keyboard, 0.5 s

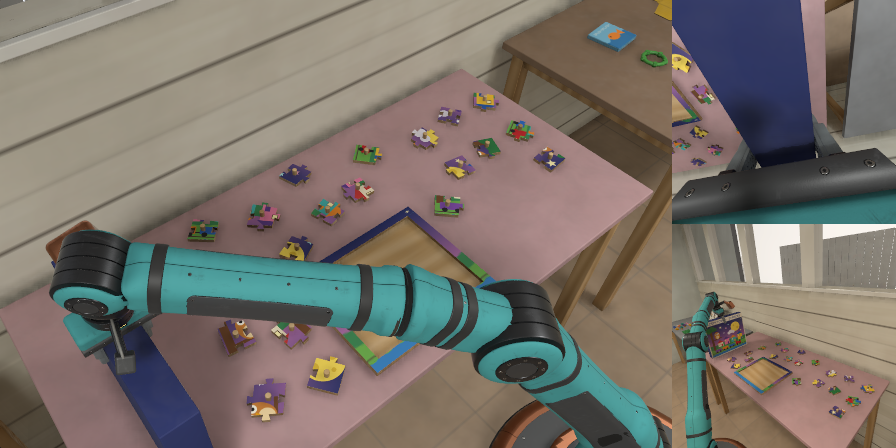R -309 802 464, -13 98 16, -78 0 -62, 59. Camera 1099, 0 76 66, 100 0 0

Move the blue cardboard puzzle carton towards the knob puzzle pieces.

> f3 s1 x10
